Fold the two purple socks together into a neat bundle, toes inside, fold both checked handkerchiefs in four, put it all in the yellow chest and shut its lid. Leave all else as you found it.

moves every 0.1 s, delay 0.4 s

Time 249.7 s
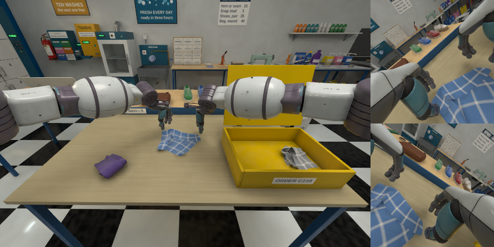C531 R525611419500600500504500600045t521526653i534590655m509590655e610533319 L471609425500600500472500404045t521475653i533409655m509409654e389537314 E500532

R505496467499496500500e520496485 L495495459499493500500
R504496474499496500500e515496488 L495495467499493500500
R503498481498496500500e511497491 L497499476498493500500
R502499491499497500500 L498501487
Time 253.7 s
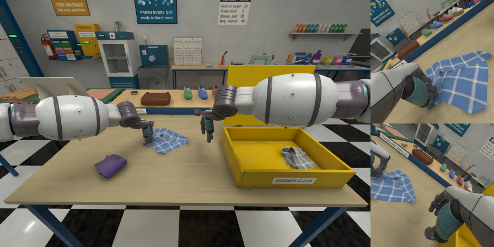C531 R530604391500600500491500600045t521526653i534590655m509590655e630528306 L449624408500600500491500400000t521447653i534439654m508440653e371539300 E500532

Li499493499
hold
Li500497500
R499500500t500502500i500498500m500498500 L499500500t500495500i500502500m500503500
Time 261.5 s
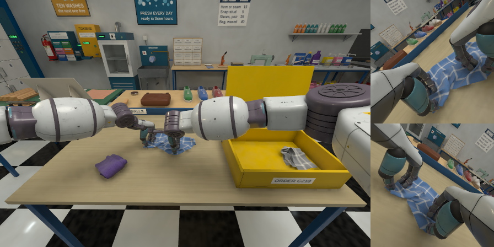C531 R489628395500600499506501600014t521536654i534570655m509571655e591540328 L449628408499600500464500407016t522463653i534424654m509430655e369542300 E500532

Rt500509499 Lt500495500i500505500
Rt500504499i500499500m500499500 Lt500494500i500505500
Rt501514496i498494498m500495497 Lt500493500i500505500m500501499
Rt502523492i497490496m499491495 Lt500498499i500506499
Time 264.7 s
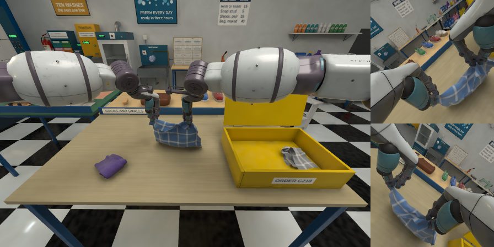C531 R507584398500600500491500600000t519546654i534560654m508562654e611519316 L462585404500600500471500404000t521453654i535438654m509439655e372521299 E500532

R520468503500495500500e511490489 L516469495
R516476503500495500500e509493491 L511477497500498500500
R508488502 L505488499
R502496501
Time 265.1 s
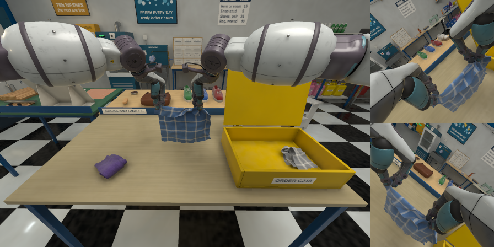C531 R519567400500600500484500599000t519546654i534560654m508562654e619514310 L471567402500600500474500403000t521453654i535437654m509439655e377513301 E500532

hold
hold
hold
hold
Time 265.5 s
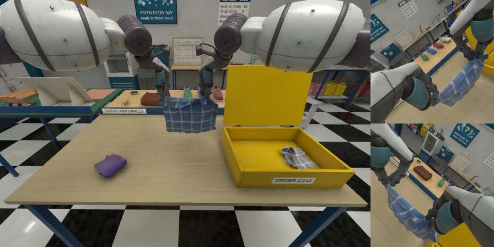C531 R525556401500600500478500598000t519546654i534560654m508562654e623510306 L476556400499600500477500403000t521453654i535437654m509439655e381507302 E500532

R502500500 L501500499
R502500500
L501500500
hold
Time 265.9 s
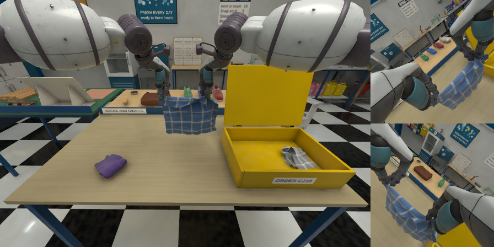C531 R526556401500600500478500598000t519546654i534560654m508562654e623510306 L476556400500600500477500403000t521453654i535437654m509439655e381507302 E500532

hold
hold
hold
hold
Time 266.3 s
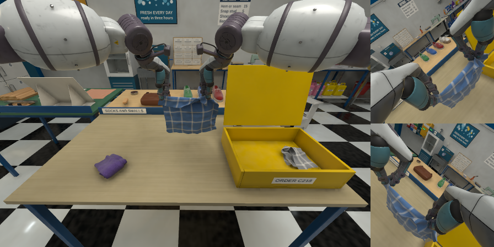C531 R526556401500600500478500598000t519546654i534560654m508562654e624510306 L476556400500600500477500403000t521453654i535437654m509439655e381507302 E500532

hold
R497512500501500500500 L496512500501499500500
R493525499502501500500 L492524499502498500500e492507497
R490537497502502500500 L489537497502498500500e488511495
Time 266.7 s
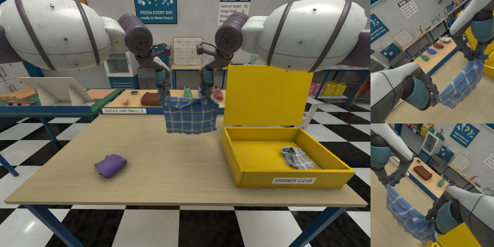C531 R526556401500600500478500598000t519546654i534560654m508562654e624510306 L476556400500600500477500403000t521453654i535437654m509439655e381507302 E500532

R489541495503502500500 L489541494502498500500
R492544488503501500500e504516502 L492544488502498500500
R495543481503501500500e509515498 L495542482503498499500
R498540476e511514496 L498539476503498499500
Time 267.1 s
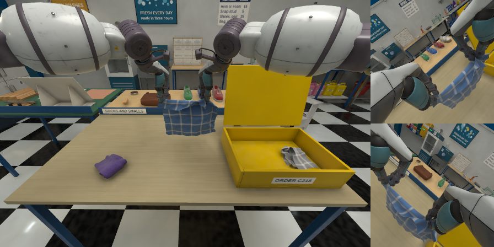C531 R525561401500600501479499598000t519546654i534560654m508562654e623512307 L475561400499600501478501402000t521453654i535437654m509439655e379509301 E500532

R500539472502501500500 L499539472502498500500
R500537471502501501500 L500537471502499500500
R500538470502501501500 L500538470502499500500
R500537469502502500500e511515495 L500536469502498500500
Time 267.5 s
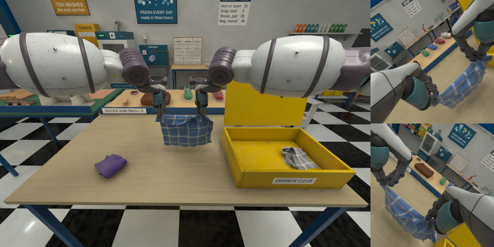C531 R521578396500600505481495598000t519546654i534560654m508562654e625518307 L471578396500600505481504402000t522453654i535437654m509439655e374515299 E500532

R501535468502502500500e508514496 L500535467502498500500
R500533467502501500500 L500533466502498500500
R500533466502501500500 L500533465502498500500
R500531465502501500500e505518497 L500532465502498500500e493515496
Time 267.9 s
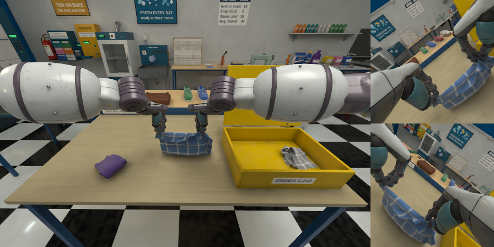C531 R521594385499600508483492598000t519546654i534560654m508562654e630526305 L471594384500600508483508402000t522453654i535437654m509439655e368523296 E500532

R500531464502501500500e506516497 L500531464502498500500
R501529463502501500500e504518497 L500528463502498500500
R501527463502502500500e504518498 L500527463501498500500
R500520469502502500500 L501519470502498500500
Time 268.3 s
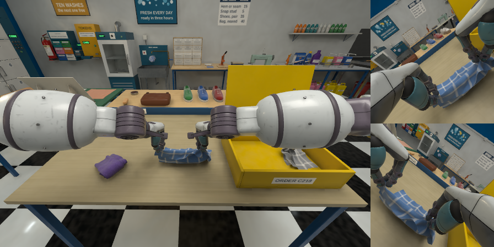C531 R521610369499599513485488598000t519546653i534560654m508562654e635536303 L472610368500599512487512402000t522453654i535437654m509439655e364532293 E500532

R500517475502501500500 L500517476502498500500i496510496
R500508487t504516494i498497499m500497497 L500508487t502484494i497502498m499503496
Rt503498498i501513501m501512499 Lt500502498i500490500m500487500
Rt502485500i501522501m501523501 Lt500515500i500480501m500482500
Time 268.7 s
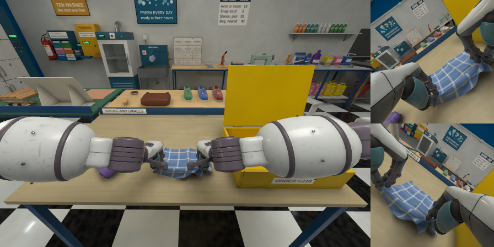C531 R522620356499599516487484598000t519546653i534560654m508562654e636541302 L472620355500599515490515402000t522453654i535437654m509439655e362538292 E500532

R500501500t501481501i501523500m500522501 Lt499520500i499484500m500482500
Rt500486501i499514499m500512500 Lt500515501i499487500m500486500
Rt500495500i499506499m500503500 Lt500505500m500493500
L500500500
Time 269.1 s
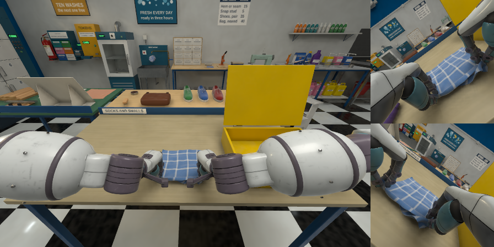C531 R522624349499598518488482598000t520548652i533564655m509565653e637545302 L472624349500598517491517402000t522452653i534433654m509435654e361542291 E500532

hold
hold
hold
hold
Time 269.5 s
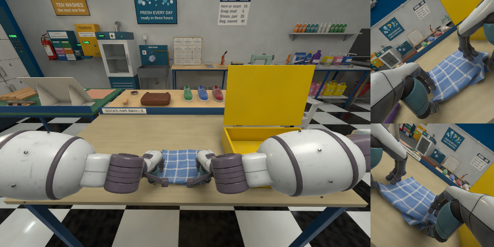C531 R522624349500598518488483598035t521530653i533585654m509586654e637545302 L472624349499599517491517402035t521470653i533415655m509415654e361542291 E500532

hold
R500493493 L500494493
R500484487 L500485487
R500470492499501500500i500499500e502481497 L500470491499500500500e496482495
R500462504498501499500t500502500m500498500e501474498 L500461504t500498500i500502500m500501500e497474497
R501468526497500499500t500505500i500496500m500495500e500476499 L501468526497500500500t500495500i500505500m500505500e503476503
R502483544496500500500t500508500i500493500m500495500e496484502 L502483544495500500500m500508500e510484508
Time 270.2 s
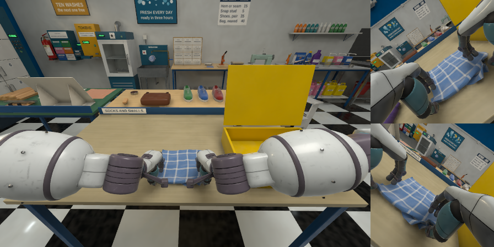C531 R522622347499598517488483598036t521530653i534586654m509586655e637544301 L472623347499599517491517402035t521470653i533414655m509414654e361541291 E500532

R503493555495500500500t500504500i500496500m500494500e493490506 L503494555495500500500t500496500i500505500m500504500e515491516
R503498557495500500500t500503500i500496500m500494500e490495508 L503498557496500500500t500497500i500505500m500505500e518493516
R503500556496500500500t500503500i500496500m500496500e489499510 L503501555496500500500t500497500i500505500
R502502554496500501500i500496500e486500512 L502503554496500500500t500497500
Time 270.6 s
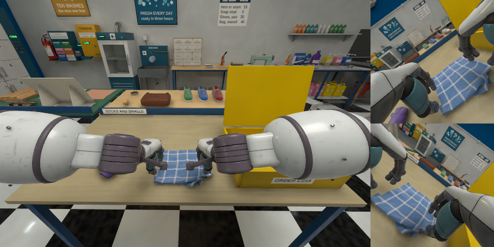C531 R522610353500599515488485598029t521533653i534583654m509582655e637537302 L472610352499599514491514401029t522467653i533417655m509418654e360534290 E500532

R502508550496500501500i500499500m500498499e484501513 L502509550496500500500t500499500
R502513545497500500500t500507498i500497499m500496498e484503513 L502514545497500499500t500494499i500504499m500503499
R502517535497500500500t500499500i500501500m499500500 L502517534497500499500t500498500i501500500m500501500
R501517524497500500500t500502500i500499500m500499500 L501516523497500500500t500497499i500502499m500501499
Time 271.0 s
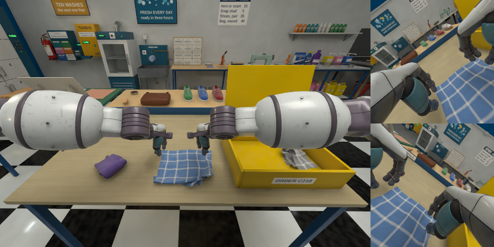C531 R523609378500600506488494599018t522539653i534577654m509576655e631533306 L473609377499600506491506401018t522462653i533424655m509424654e370529299 E500532

R501508512t500505499i500497500m500498500 L500507512t499501501i500499501m500499501
Rt501508498i499496499m500497499 L500503503500500500500
R501499499t500497501i500501501m500503501
Ri500503501
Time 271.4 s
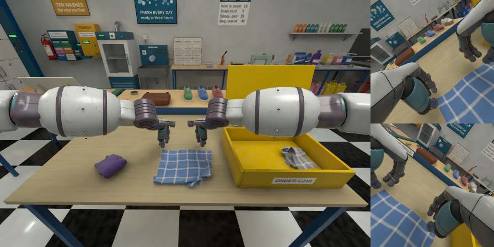C531 R524615391500600500488500599014t522541652i534576654m509574654e626535309 L474615391500600500491500400013t522459653i534425654m509425654e376531304 E500532

Rm500503501
hold
R499501501 L500501501
R499501500 L500501501
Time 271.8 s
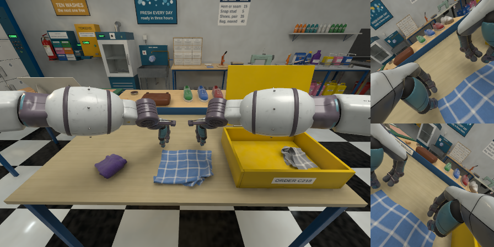C531 R524616394500600500488500599010t522544652i533574655m509574654e625536311 L474616393500600500491500400015t521460654i534425655m509424655e378532306 E500532

R499501500
hold
hold
hold
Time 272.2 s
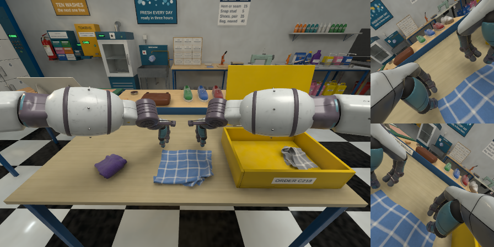C531 R524616394500600500488500599015t522540653i533576655m509576655e625536311 L473616393500600500491500400015t521460654i534425655m509424655e377532306 E500532

R504507497 L502507497
R507514494 L505514495500499500500
R510520492499501500500e508508495 L508519493
R511521492e509507494 L509519493500499500500
R511519492500501500500e507508495 L508518493
R509516493e507507495 L507515494
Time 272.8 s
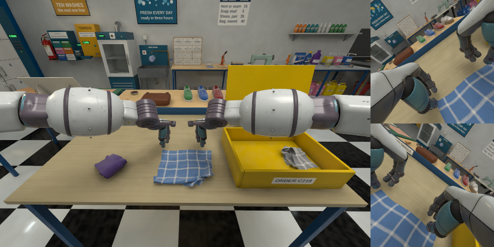C531 R524617393500600500488500599015t522540653i533576655m509576655e625537311 L474617393500600500491500400015t521460654i534425655m509424655e378533306 E500532

R506512494 L505511496
R504509498 L503508498
R503506506 L501506506t501500500
R502506515t499499500 L501506515i500499499
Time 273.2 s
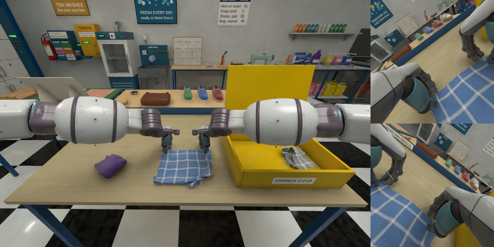C531 R528625390500600500490500599015t522540653i533576655m509576655e628540308 L477625390500600500493500400015t521460654i534425655m509425655e379537308 E500532

R501506525 L500506526
R501506533e486501510 L500506533t502497499e513500509
R500506537t499503500e483500512 L499506537
R500506538e484502511 L499506538t502495499
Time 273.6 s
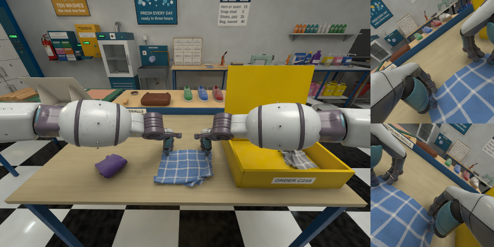C531 R530628391500600500490500599017t522539654i533576655m509576655e629542309 L479627391500600500493500400017t520462654i533425655m509425655e382539310 E500532

R500506537t500505499e484505511 L499506537m500499500
R501506538t501506499e483505511 L499506537t501495499i500500501
R501506538t501507499e481505512 L499506537
R500505538t501506499e481505511 L499506537t500495499m500499500
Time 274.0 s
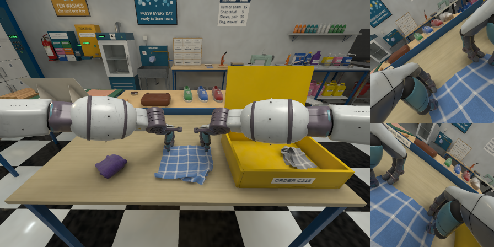C531 R530628403500600499490501599019t521537654i533576655m509576655e622542313 L478628403500600499492499400017t522462654i533424654m509425655e388539314 E500532

R500505533e482505510 L499506533t499498499i501497501
R500503528 L499504528i501496501
R500495517i501500500 L499496517
R500484506t500500499i501502500m500501500 L499485505t499503501i501493502m500496501
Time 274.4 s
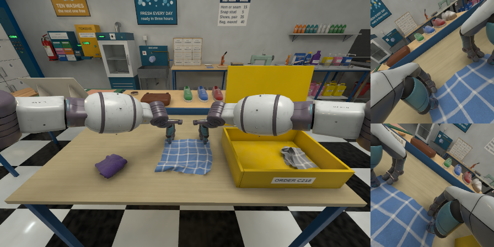C531 R530628415500600499490501599016t521539654i533576655m509576655e617543317 L478627416500600499492499400013t523459653i533427654m509425654e393540318 E500532

R500472492t500494500i500505500m500505500 L499473492t499508501i500490501m500494500
R501468479t500489501i500508500m500508500e515480491 L500467480t500511501i500491500m500492500
R500475465t500487501i500510500m500510500 L500475466t500512500i500492499m500491500
R500485458t500487500i500510500m500510500 L500485457t500512500i500492499m500490500
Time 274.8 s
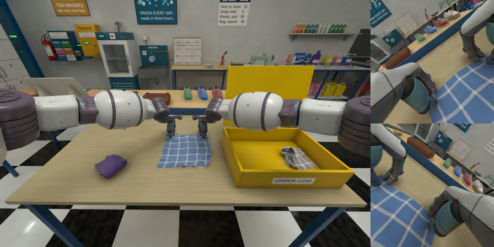C531 R530628425500600499490501599012t521543653i533575655m509576655e610544320 L478627426500600499492499400012t522457652i534426654m509424654e399541320 E500532

R500495456t500488500i500510500m500511500e523493485 L500495456t500511500i500491500m500490500
R500497461i500507500m500507500e519493487 L500496461t500507500m500494500
R501498468e515496489 L500498468e485494491
R501499476e511498492 L500499476
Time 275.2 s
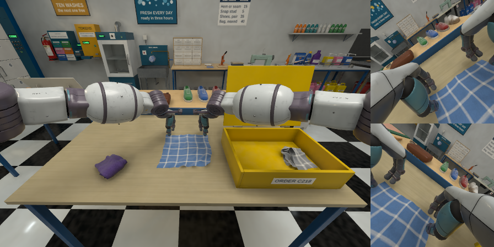C531 R530617418500600501490499599030t521534653i534584655m509584655e617538316 L478616419500600500493500400033t521468653i534415655m509415654e394535317 E500532

R500498487 L500498488
hold
hold
hold
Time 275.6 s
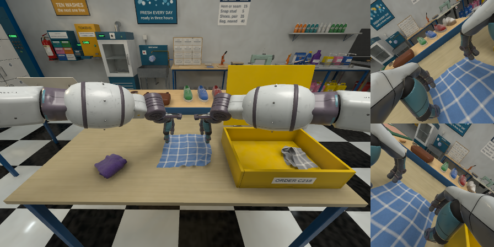C531 R530614402500600501490499599051t521522653i534594655m509594655e626535310 L478614402500600501493501400052t521478653i534406655m509406655e385532311 E500532

R500509500t500499500i500501500m500501500 L502508498t500501500i500499500m500499500
R500517500 L503516496
R500524500m500501500 L503523496m500499500
R500524501e497511503 L503524498
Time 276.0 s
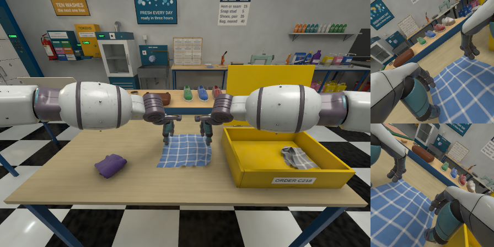C531 R530614398500600500490500599052t521522653i534594655m509594655e627534309 L478613399500600500493500400052t521478653i534406655m509406655e383531310 E500532

R500523500e498509502 L502523498
R499518500e499508501 L500519499
R500513500e499507501 L500513500
R500510499e499505501 L500510500
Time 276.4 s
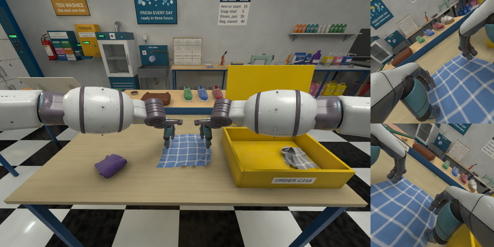C531 R530620398500600500490500599054t521521653i534595655m509595655e627538310 L479619398500600500493500400053t521479653i534405655m509405655e384534311 E500532

R500506500
hold
Rt500503500i500496500m500496500 L500506500t500497500i500504500m500504500
Rt500505500i500495500m500495500 Lt500495500i500506500m500505500
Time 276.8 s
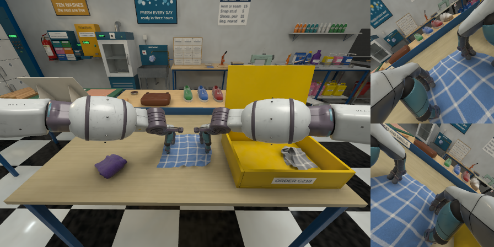C531 R530628398500600500490500599054t521521653i534595655m509595655e626541310 L480627397499600500493500400054t521479653i534405655m509405655e385538312 E500532

Ri500495500m500495500 Lm500505500
Ri500495500m500495500 Li500506500m500505500
Rt501505500i500495500m500495500 Lt501496500i500506500m500505500
Ri500495500m500495500 Lt501496500i500506500m500505500
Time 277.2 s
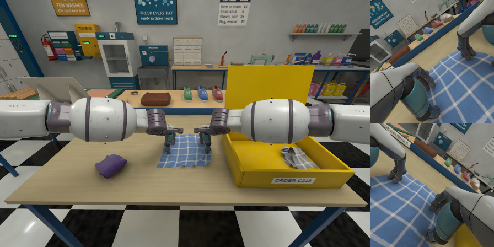C531 R530628399500600500490500599052t521521653i534594655m509594654e625541311 L480627398500600501493501400053t521479653i534405655m509406654e385538312 E500532

Rt501505500i500495500m500495500 Lt500495500i500506500m500505500
Rt501506500i500495500m500495500 Li500506500m500505500
Ri500494500m500495500 Lt500495500i500506500m500505500
Rt501507500i500494500m500495500 Lt500494500i500507500m500505500
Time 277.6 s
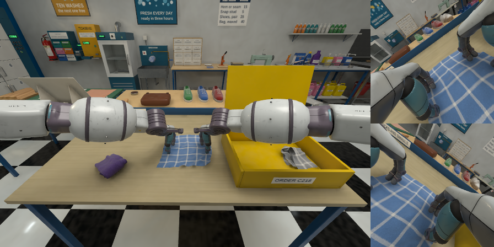C531 R530628399500600499490501599044t521523653i534587655m509587654e625541311 L480627398500600501493501400044t521476653i534411655m509413654e385538312 E500532

Rt500507500i500494500m500495500 Lt500494500i499507500m500505500
Rt500508500i500494500m500495500 Lt500494500i499507500m500505500
Rt500508500i500494500m500495500 Lt500493500i500507500m500505500
Rt501509499i500494500m500495500 Lt500493500i500507500m500505500
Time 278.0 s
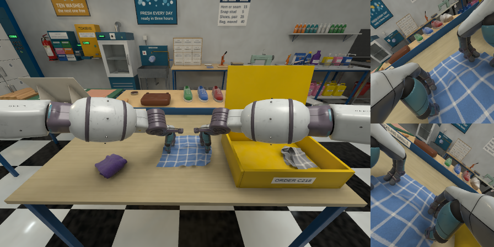C531 R530628399500600499490501599035t521526654i534581655m509581655e625541311 L480627398500600500493500400035t521473653i534417655m509419655e385538312 E500532

Rt501509499i500494500m500495500 Lt500492499i500507499m500505500
Rt501509500i500494500m500495500 Lt500491499i500507499m500505500
Rt500507500i499493500m500495500 Lt501490499i500506500m500505500
Rt500507500i499493500m500495500 Li500505500m500505500
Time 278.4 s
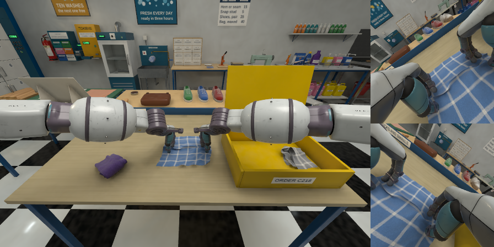C531 R530628399500600499490501599023t521530654i534573655m509575655e625541311 L480627398500600500493500400023t521468654i534425655m509425655e385538312 E500532

Rt500509499i500494499m500494500 Lt501491499i500506500m500506500
Rt501509499i500496499m500494500 Lt500492499i500505499m500506499
Rt501509499m500495499 Lt500492499
Rt501508499 Lt500491499m500502500
